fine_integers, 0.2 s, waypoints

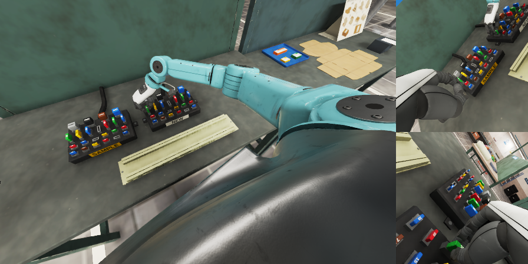R 595 -110 66, 19 2 -98, 18 98 5, 3, tips 13 36 124, 20 54 126, 8 55 125. L 364 303 238, 0 0 -100, -91 42 0, 0, tips 33 -78 95, 29 -110 121, 6 -40 64. Base. Camera 110 -42 528, 43 -33 -84, -61 -80 0
59495,-10979,6565,2723,29396,512,336,1252,3650,12386,1962,5437,12566,780,5535,12469,36419,30279,23756,16896,-26482,-1,0,3256,-7816,9467,2866,-10964,12132,565,-3990,6372,0,0,0

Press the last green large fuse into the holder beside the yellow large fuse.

59288,-11224,6510,2706,29488,422,508,1246,3489,12390,1805,5463,12527,786,5638,12466,36479,30244,23788,16897,-26482,-8,0,3254,-7843,9473,2857,-10872,12131,548,-4033,6402,-1,-5,-1
